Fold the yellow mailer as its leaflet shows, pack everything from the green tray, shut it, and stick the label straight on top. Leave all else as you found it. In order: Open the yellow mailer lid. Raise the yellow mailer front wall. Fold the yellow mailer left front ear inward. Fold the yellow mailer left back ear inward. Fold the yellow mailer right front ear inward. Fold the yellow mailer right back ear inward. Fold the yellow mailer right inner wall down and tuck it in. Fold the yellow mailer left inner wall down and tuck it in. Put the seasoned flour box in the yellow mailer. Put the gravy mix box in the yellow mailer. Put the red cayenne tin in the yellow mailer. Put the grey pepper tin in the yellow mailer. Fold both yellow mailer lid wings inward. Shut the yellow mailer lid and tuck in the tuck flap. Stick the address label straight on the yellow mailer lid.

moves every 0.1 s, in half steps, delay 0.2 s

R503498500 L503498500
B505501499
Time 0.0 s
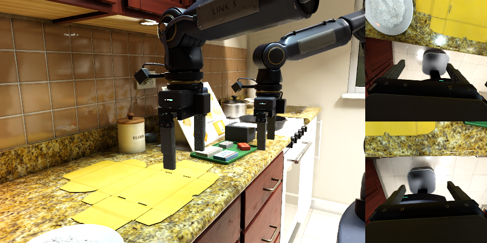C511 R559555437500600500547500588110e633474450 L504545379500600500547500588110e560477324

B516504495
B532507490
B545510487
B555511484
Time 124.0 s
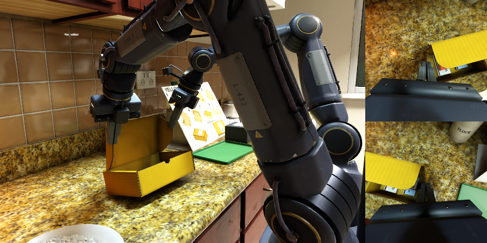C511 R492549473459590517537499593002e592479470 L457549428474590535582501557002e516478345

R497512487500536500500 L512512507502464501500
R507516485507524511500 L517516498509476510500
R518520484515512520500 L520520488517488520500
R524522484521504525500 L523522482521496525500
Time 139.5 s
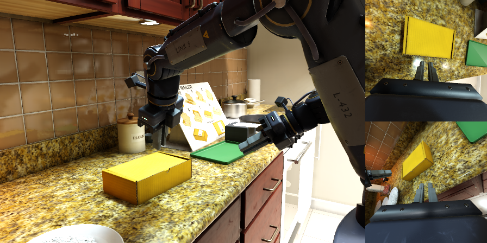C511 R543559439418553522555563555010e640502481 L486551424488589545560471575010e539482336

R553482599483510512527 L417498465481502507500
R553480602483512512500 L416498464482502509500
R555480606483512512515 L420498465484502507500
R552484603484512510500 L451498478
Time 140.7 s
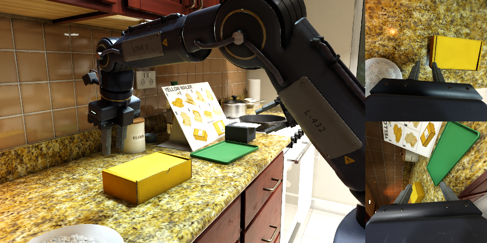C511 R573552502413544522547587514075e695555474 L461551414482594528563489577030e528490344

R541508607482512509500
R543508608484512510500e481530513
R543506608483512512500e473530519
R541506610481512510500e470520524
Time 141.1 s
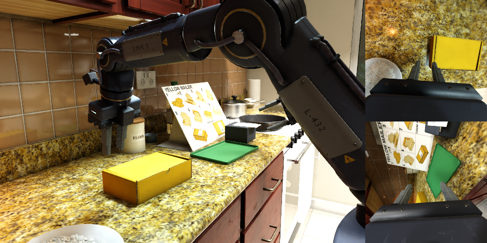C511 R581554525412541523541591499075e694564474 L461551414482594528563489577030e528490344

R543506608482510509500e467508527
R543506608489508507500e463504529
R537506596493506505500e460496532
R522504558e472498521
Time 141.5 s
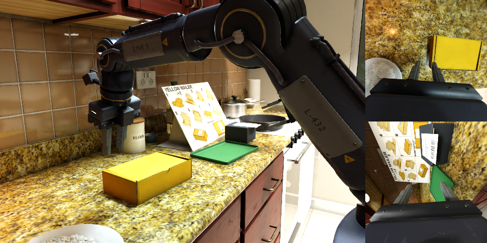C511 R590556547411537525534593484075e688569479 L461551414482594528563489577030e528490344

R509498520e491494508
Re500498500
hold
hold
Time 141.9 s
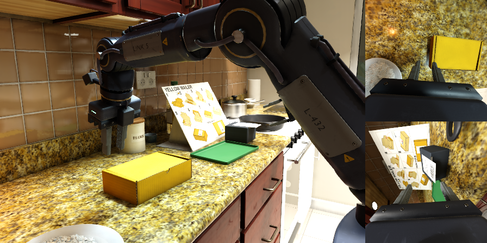C511 R595557561410536525532593480075e682568483 L461551414482594528563489577030e528490344

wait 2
R499496494 L498500496
hold
R499496494
hold
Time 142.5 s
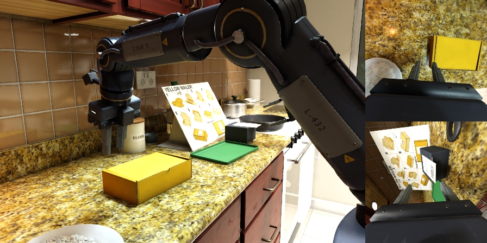C511 R595557561410536526532593480075e683568483 L461551414482594528563489577030e528490344

hold
R500500497500500500460
R497518500500500500460
R493536502500500500460
R488546505
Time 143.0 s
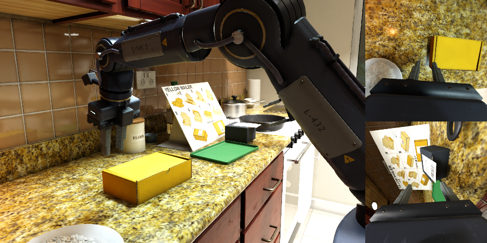C511 R595557560410536526532593480075e683568483 L460551414482594528563489577030e528490344

R484542507500500500470
R476526514e474518512
R466510519
R462500521
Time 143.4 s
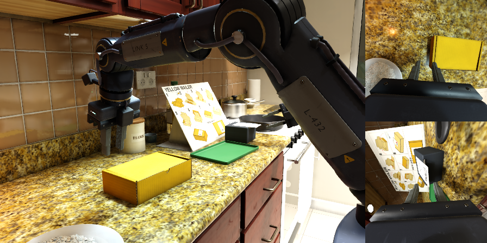C511 R593566562410536526532593480035e681572483 L460551414482594528563489577030e528490344

R467496517
R482494509
hold
R501498498
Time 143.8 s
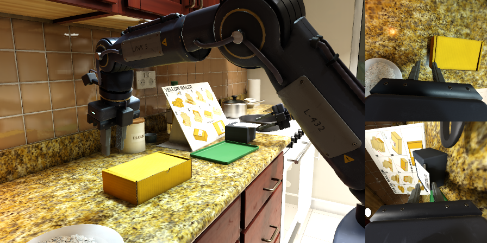C511 R586567566410536525532593480030e675572487 L460551414482594528563489577030e528490344

R501498498500502500470
hold
hold
hold
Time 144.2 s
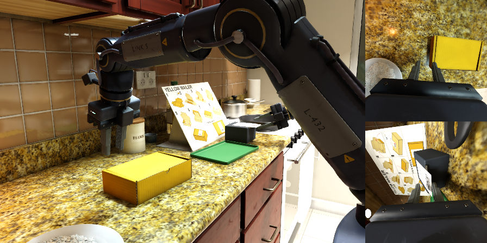C511 R585567567411536526532593480030e674572488 L460551414482594528563489577030e528490344

hold
hold
hold
hold
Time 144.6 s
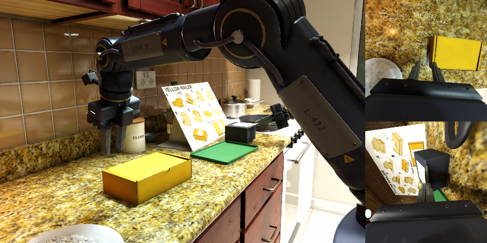C511 R585567567411536526531593480000e674572488 L460551414482594528563489577030e528490344

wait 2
R496476499
R492454501
R486438504
R484442507e475468518
R481442510
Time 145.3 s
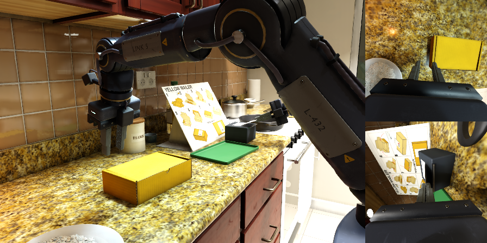C511 R584562568411536526532593480000e674569489 L460551414482594528563489577030e528490344

R478444505
R462450474
R446456440
R437462419e516482493
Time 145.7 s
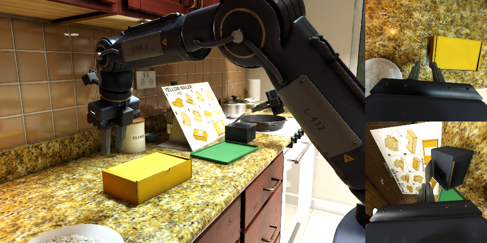C511 R579551569411537526532593479000e669562492 L460551414482594528563489577030e528490344

R435466412e512480495
R435474415502502501500e510478498
R434480414e504472498
R435490412500502500500e501466498
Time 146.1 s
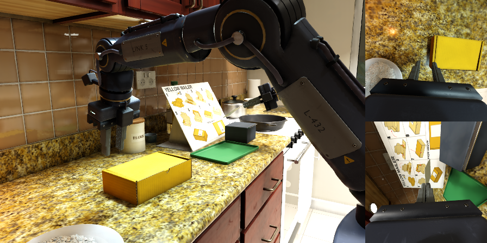C511 R566543553411536527532593480000e671557491 L460551414482594528563489577030e528490344

R432494410500504500500e493462502
R432498410
R432498410500502500500
R434500414500502500500e473444504
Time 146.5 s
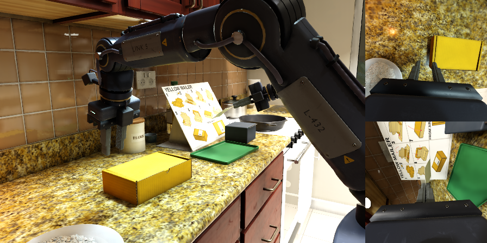C511 R552542536411536529531593479000e672550491 L460551414482594528563489577030e528490344

R434498411500502500500e464446506
R434500411500502500500e451452509
R434498411499504502500e440462513
R432498412e431480518
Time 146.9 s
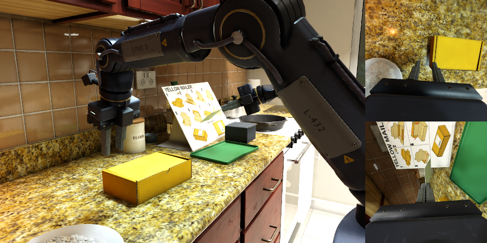C511 R538542518412536531531593479000e667539491 L460551414482594528563489577030e528490344

R431498411500502500500
R432500412500504500500
R435500412
R435500412500504500500
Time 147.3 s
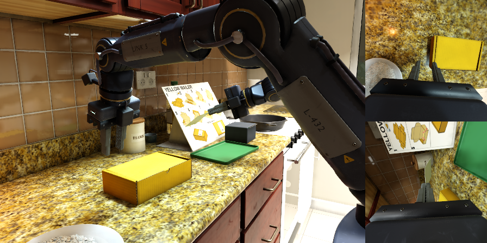C511 R524543501413536532530593478000e654533494 L460551414482594528563489577030e528490344

R435502415
R434506414500502500500e390502497
R434510414500502500500e383528497
R435512412500502500500e377540489
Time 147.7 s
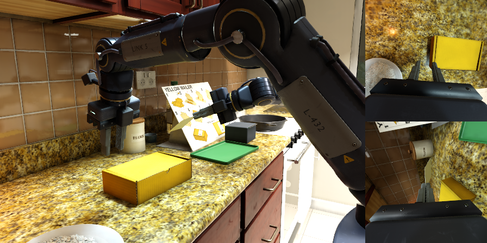C511 R510543483413536534530593477000e634531496 L460551414482594528563489577030e528490344

R435514415500504500500e376550480
R437518416e385536469
R435520415e393524460
R438518418
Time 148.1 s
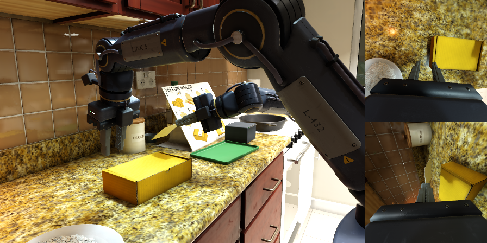C511 R496546466414536536529593476000e609538494 L460551414482594528563489577030e528490344

R445516426
R467508455
hold
hold
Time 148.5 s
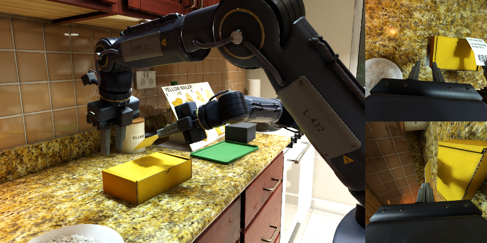C511 R484550450414536537529593476000e589541485 L460551413482594528563489577030e528490344

hold
hold
hold
R503500500
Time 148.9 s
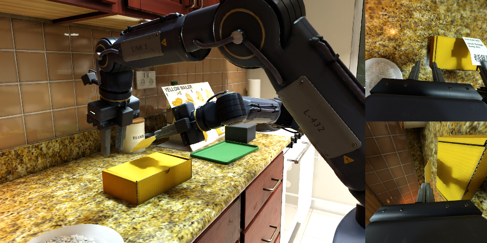C511 R483550449414536536529593476000e587541484 L460551413482594528563489577030e528490344

hold
hold
R503498500
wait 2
R500498500 L500498500 B499500500
R496498502 L496498502 B497500500
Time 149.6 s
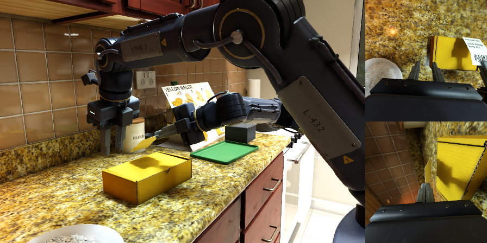C511 R483551449414536536529593476000e587541484 L460551414482594528563489577030e528490344

R492498506 L493498505 B494500500
R488498508 L488498508 B491500500
R484498510 L485498511 B489500500
R479498513 L481498513 B487500500
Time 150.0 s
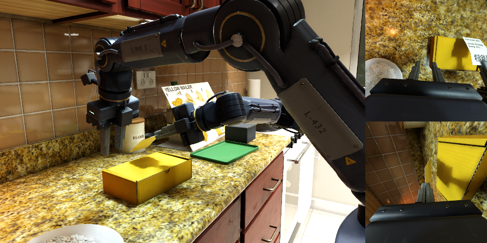C511 R483551450414536536529593476000e588541483 L460551414482594528563489577030e529490344

R477498515 L477500515 B486500500
R476500516 L474500515 B485500500
R477498515 L477498515 B485500500
R480500515 L480498515 B486500500
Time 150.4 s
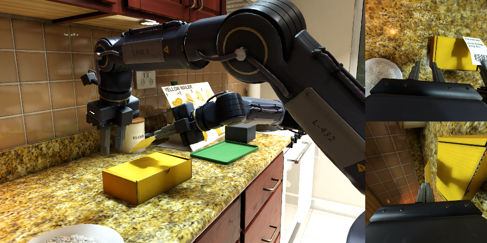C511 R483550450414536536529593476000e591541479 L460551414483594528563489577030e530494346

R483498512 L483498512499500502500 B487500501
R485498511 L484500510 B489500501
R491498505 L491500508 B492500500
R495498503 L495498506
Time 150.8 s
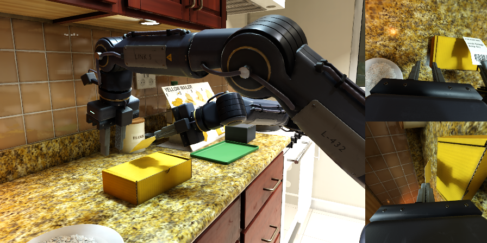C511 R483551449414537536529593476000e595542475 L460551413482595527563490577030e531500348

hold
hold
hold
hold
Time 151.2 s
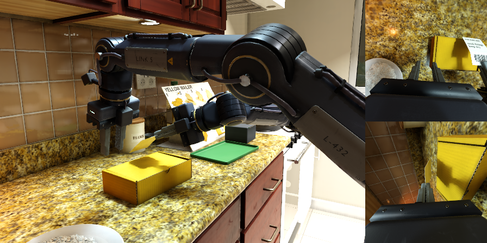C511 R483551450414536536529593476000e596542474 L460551414482595527563490577030e532502349

R507506495
R508516491
R508522491
R508522491
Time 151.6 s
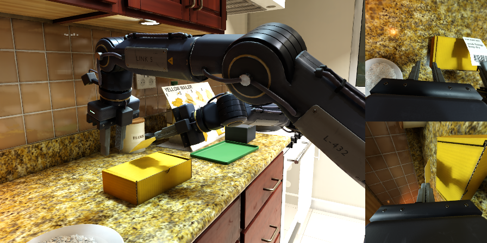C511 R483552449414536536529593476000e596542474 L460551414482595527563490577030e532502349

R507522495
R504524495500498500500
R507522495
R511522493
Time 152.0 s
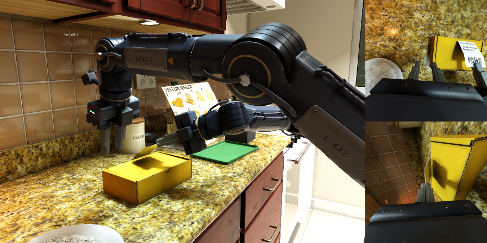C511 R484556448414536536529593476000e596544474 L460551414482595527563490577030e532502349

R512520492
R510520491
R509520492
R508522494
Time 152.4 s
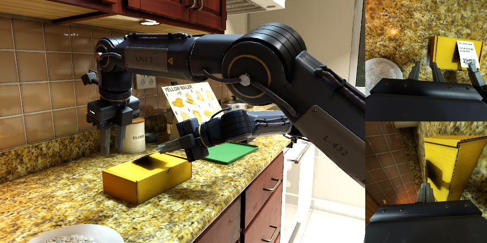C511 R486561446414536536529593477000e596547475 L460551414482595527563490577030e532502349

R508522494
R507520495
R507520498
R505520497e499524502
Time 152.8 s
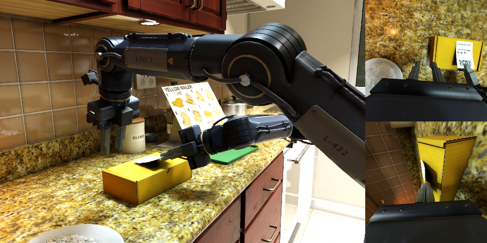C511 R487566445414536536529593477000e597549476 L460551414482595527563490577030e532502349

Re498520499 Le496506505
hold
R504500498
L503496500
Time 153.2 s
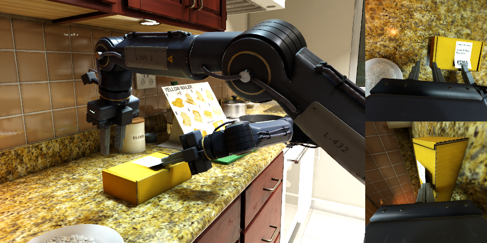C511 R488569445414536536529593477000e597553476 L460551414482595527563490577030e532501349

hold
R501494498
R501490498500500500512
hold
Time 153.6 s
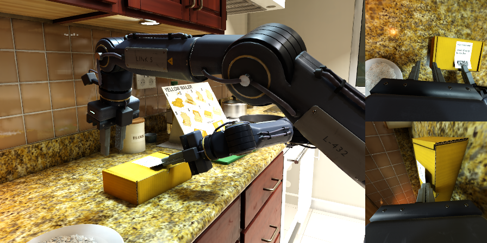C511 R488569445414536536530593477000e597553476 L460551414482595527563490577030e532502349

hold
hold
hold
hold
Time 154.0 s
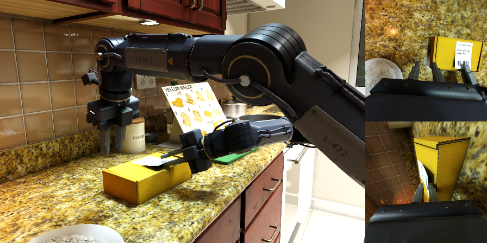C511 R488568445414536536530593477012e597552476 L460551414482595527563490577030e532502349

R533494488
R566488480e526512519
R584478484e536512525
R582474498e542508527 L505498504
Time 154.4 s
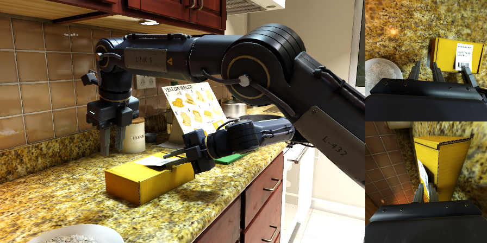C511 R492568443414536535530593477012e597552476 L460551414482595527563490577030e532502349

R579470508e545516524 L510504535502500507500
R578468513500502500506e543520523 L517510567503500513500
R580468517e543530520 L524514587503500515500
R580464517500500500512e549522522 L522510589504498517500
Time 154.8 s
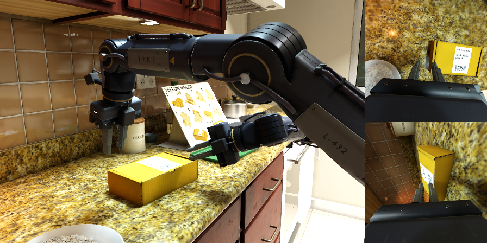C511 R508562443414536535529593477012e606554482 L461552418480594528563491577030e532502350

R580468517500500500500e553512524 L524514587504498517500
R580466517500500500515 L524512587504498517500e520526558
R578464516 L522510586504500517500
R575466513 L521512588506500515500
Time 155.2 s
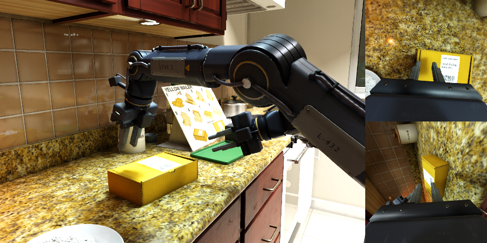C511 R524556446414536535529593477030e616558486 L465555436469590530563496577030e536504360

R550480508 L522526583502500510500
L519536578
L512550551
L507560526502500501500
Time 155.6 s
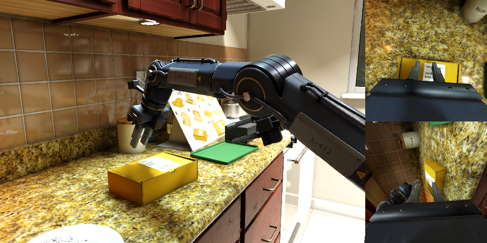C511 R537551449414536535529593476030e627555490 L470559454462587531563500577030e540511372

L505552507
L503542500
L500522497
L501508496
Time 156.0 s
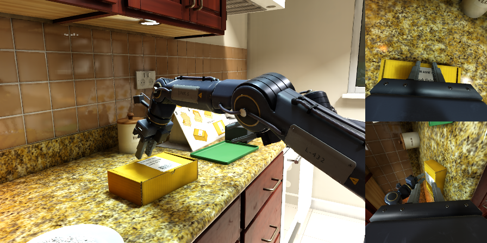C511 R536551449414536535529593476030e627555490 L471570460461587532563500578030e540519378

L504494493
L509480489
L528478476
L546486460
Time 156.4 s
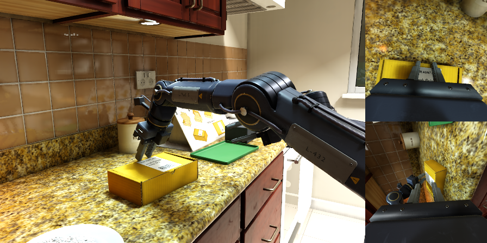C511 R536551449414536535529593476030e627555490 L471570460461587531563500578030e540518378

L542508462
L522526479
L504528495
hold
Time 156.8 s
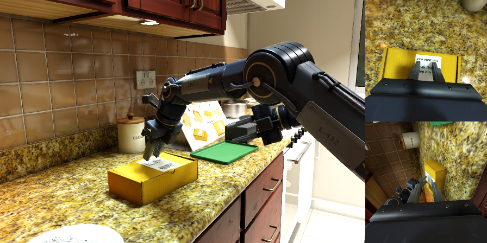C511 R537551449414536535529593476030e627555490 L478569454461586532563500577030e544506371

L502498494
L505482494
L522476479
L548482462
